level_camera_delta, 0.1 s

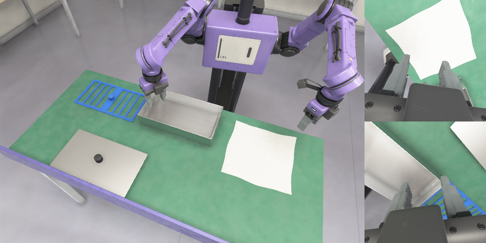R -100 656 587, 0 100 0, -85 0 -52, 50. L 453 635 463, 0 100 0, -85 0 -52, 50. Base. Camera 923, 0 81 59, 100 -1 0

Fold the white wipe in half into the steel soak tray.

R557522483500486499500 L507526497500486500500 B500500500
